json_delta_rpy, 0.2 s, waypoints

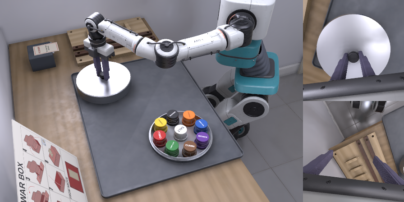R 515 -106 252, 0 0 -100, 0 100 0, 128. L 590 362 74, 0 0 -100, -92 40 0, 33. Base. Camera 100 1378 983, 19 -69 -69, -97 -25 -1

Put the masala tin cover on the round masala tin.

{"right": {"position": {"x": -0.5, "y": -0.3, "z": 0.3}}, "left": {"position": {"x": -12.0, "y": 6.2, "z": 32.0}, "rotation": {"roll": 0.0, "pitch": -0.2, "yaw": 0.0}, "grip": 0.00}, "base": {"forward": -0.1, "left": 0.0, "turn_left": 0.0}}
